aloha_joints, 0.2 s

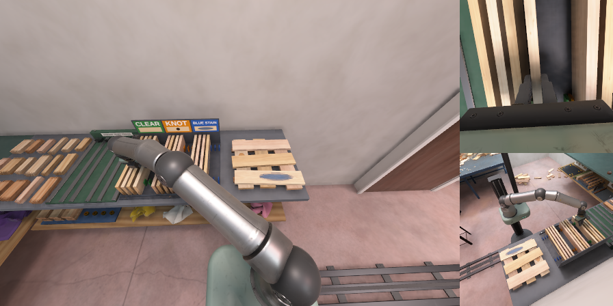R joints -51 67 6 45 -19 57 62, 523 588 84, 27 7 -96, 1 -100 -7, 15. Torso joints 579. Base. Camera 11 148 738, 67 -2 -74, -3 -100 0
[-0.895, 1.161, 0.109, 0.791, -0.334, 0.993, 1.083, 0.14, 0.579, 0.000, 0.000, 0.000]

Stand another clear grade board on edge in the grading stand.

[-0.900, 1.180, 0.106, 0.760, -0.336, 1.015, 1.080, 0.00, 0.579, 0.000, 0.000, 0.000]
